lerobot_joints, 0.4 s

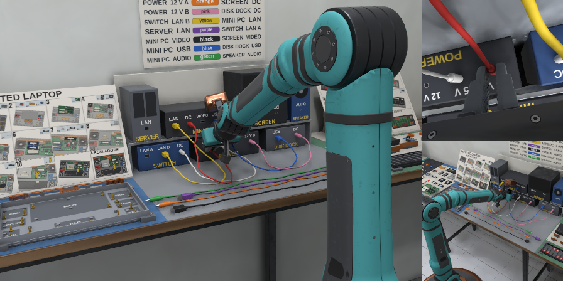R joints 7 -1 117 22 8 -24, 789 -76 56, 83 -5 -55, 5 100 -1, 11. Camera -426 499 415, 88 -42 -24, -44 -90 -4
{"j1.pos": 6.8, "j2.pos": -1.2, "j3.pos": 117.5, "j4.pos": 22.0, "j5.pos": 7.8, "j6.pos": -24.2, "grip.pos": 10}

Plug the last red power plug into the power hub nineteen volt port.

{"j1.pos": 6.8, "j2.pos": 0.2, "j3.pos": 116.1, "j4.pos": 22.6, "j5.pos": 7.7, "j6.pos": -24.7, "grip.pos": 0}
